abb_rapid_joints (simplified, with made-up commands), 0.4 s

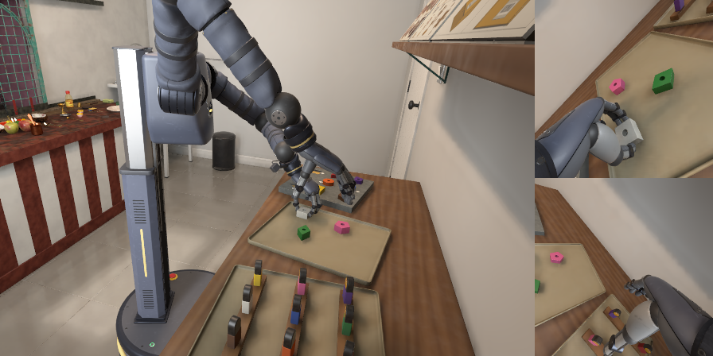R joints -5 140 -34 122 -26 3 156, 421 -451 262, 0 0 -100, 100 0 0, 96, tips 15 -12 123, 21 106 124, 4 106 125, -13 107 122, -28 104 102. L joints 54 14 -88 97 24 -65 58, 463 -89 29, 0 0 -100, -84 55 0, 36, tips 15 -21 124, 24 -72 125, 6 -72 125, -10 -40 64, -21 -39 57. Torso joints 702. Base. Camera 237 -1157 597, 7 92 -39, 100 -6 5
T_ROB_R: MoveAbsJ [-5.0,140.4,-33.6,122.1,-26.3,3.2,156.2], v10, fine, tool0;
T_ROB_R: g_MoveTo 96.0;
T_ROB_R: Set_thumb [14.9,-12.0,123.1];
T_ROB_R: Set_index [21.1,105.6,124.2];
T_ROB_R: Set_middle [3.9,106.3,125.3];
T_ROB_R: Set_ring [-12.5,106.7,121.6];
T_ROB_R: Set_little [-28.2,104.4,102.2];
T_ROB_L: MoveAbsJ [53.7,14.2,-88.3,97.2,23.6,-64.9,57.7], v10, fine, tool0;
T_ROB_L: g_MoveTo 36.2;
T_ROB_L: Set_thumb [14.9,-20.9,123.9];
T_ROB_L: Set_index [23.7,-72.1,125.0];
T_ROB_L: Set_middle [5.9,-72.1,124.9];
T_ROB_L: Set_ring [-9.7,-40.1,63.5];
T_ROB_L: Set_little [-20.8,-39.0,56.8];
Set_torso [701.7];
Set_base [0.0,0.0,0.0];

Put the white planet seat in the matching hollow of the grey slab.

T_ROB_L: MoveAbsJ [55.2,14.5,-87.1,99.5,25.3,-67.2,57.3], v50, fine, tool0;
T_ROB_L: g_MoveTo 21.0;
T_ROB_L: Set_thumb [17.8,-53.8,113.9];
T_ROB_L: Set_index [21.9,-54.5,121.1];
T_ROB_L: Set_middle [5.4,-56.1,119.1];
T_ROB_L: Set_ring [-9.6,-40.2,58.8];
T_ROB_L: Set_little [-20.7,-39.8,53.1];
